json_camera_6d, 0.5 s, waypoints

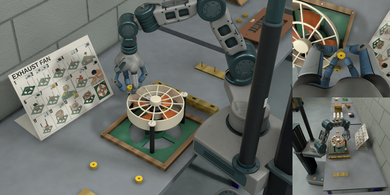R -61 -44 1740, 1 78 62, -37 -58 73, 37, tips 0 -28 157, 28 0 157, 0 28 157, -28 0 157. Base. Camera 2024, 0 -78 -63
{"arm": {"position": [-0.061, -0.044, 1.740], "rotation": [-0.929, 0.235, -0.287, -0.371, -0.578, 0.727], "gripper": 0.037, "thumb": [0.000, -0.028, 0.157], "index": [0.028, 0.000, 0.157], "middle": [0.000, 0.028, 0.157], "ring": [-0.028, 0.000, 0.157]}, "base": [0.000, 0.000, 0.000]}

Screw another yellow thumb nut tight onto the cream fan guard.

{"arm": {"position": [-0.061, -0.044, 1.740], "rotation": [-0.008, 0.624, -0.781, -1.000, -0.001, 0.009], "gripper": 0.038, "thumb": [0.000, -0.028, 0.157], "index": [0.029, 0.000, 0.157], "middle": [0.000, 0.029, 0.157], "ring": [-0.028, 0.000, 0.157]}, "base": [0.000, 0.000, 0.000]}
